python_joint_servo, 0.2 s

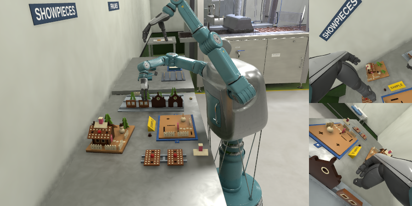R joints 117 56 -101 94 121 -61 -41, 544 -225 103, 0 0 -100, 30 95 0, 15, tips 15 32 125, 21 62 126, 4 62 125. L joints 160 -20 -48 4 55 -108 25, 496 9 524, 6 0 -100, -100 0 -6, 96, tips 15 12 123, 21 -106 124, 4 -106 125. Torso joints 204. Base. Camera 747 1290 711, -16 -91 -39, -98 20 -6
right.servo_j([2.039, 0.979, -1.760, 1.641, 2.116, -1.058, -0.722])
right.gripper.move(0.015)
right.move_thumb(0.015, 0.032, 0.125)
right.move_index(0.021, 0.062, 0.126)
right.move_middle(0.004, 0.062, 0.125)
left.servo_j([2.793, -0.354, -0.839, 0.077, 0.960, -1.889, 0.432])
left.gripper.move(0.096)
left.move_thumb(0.015, 0.012, 0.123)
left.move_index(0.021, -0.106, 0.124)
left.move_middle(0.004, -0.106, 0.125)
torso.move(0.204)
base.move(0.000, 0.000, 0.000)

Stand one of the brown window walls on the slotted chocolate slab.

right.servo_j([2.034, 1.018, -1.758, 1.565, 2.151, -1.120, -0.829])
right.move_thumb(0.015, 0.031, 0.125)
right.move_middle(0.005, 0.062, 0.125)
left.servo_j([2.778, -0.338, -0.800, 0.122, 0.922, -1.906, 0.451])
torso.move(0.203)
